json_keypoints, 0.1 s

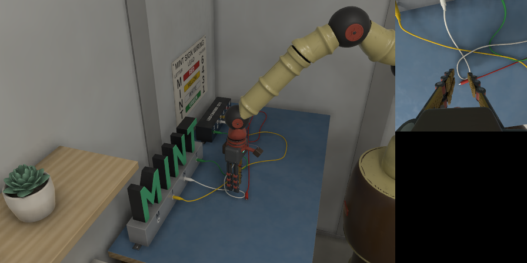R 618 48 65, 0 -1 -100, -35 -94 1, 36. Base. Camera 571 1056 909, 15 -84 -52, -99 -15 -4
{"arm": {"points": [617.4, 49.8, 184.9, 627.2, 74.4, 64.6, 607.9, 22.3, 65.2]}, "base": [0.0, 0.0, 0.000]}

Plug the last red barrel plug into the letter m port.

{"arm": {"points": [616.5, 58.6, 179.5, 626.4, 84.1, 59.4, 607.2, 31.9, 59.7]}, "base": [-0.1, 0.1, 0.000]}
